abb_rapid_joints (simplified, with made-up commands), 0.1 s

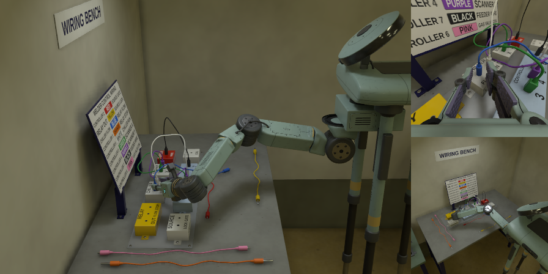R joints -1 106 -114 70 -129 108 115, 898 157 80, 57 -75 -33, -79 -61 0, 28. Torso joints 596. Base. Camera 634 1673 877, 6 -93 -37, -100 -5 -3
MoveAbsJ [-1.2,105.6,-113.9,69.6,-128.8,108.4,114.9], v10, fine, tool0;
g_MoveTo 27.9;
Set_torso [596.4];
Set_base [0.0,0.0,0.0];

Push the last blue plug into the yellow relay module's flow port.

MoveAbsJ [3.4,110.0,-108.3,81.1,-124.6,110.1,115.9], v500, fine, tool0;
Set_base [0.1,-0.1,0.0];
